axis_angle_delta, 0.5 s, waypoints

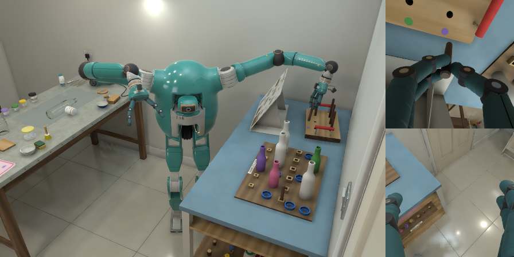R 532 -201 348, 72 27 -64, 35 -94 0, 126, tips 0 -75 146, 12 74 147, -12 74 147. L 160 717 173, 6 -25 -97, 99 -11 9, 3, tips 0 9 145, 12 -8 147, -12 -14 147. Base. Camera 1784 -78 1037, -86 5 -51, 7 100 -1

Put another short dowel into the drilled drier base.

right position: 0.0 0.0 0.0; thumb: 0.0 0.0 0.0; index: 0.0 0.0 0.0; middle: 0.0 0.0 0.0
left position: -6.5 5.3 0.8; rotation: 0.76 0.53 0.39 11.0; gripper: 0.0; thumb: 0.0 -0.4 -0.2; index: 0.0 0.0 -0.1; middle: 0.0 0.8 -0.3
base: 0.0 0.0 0.0
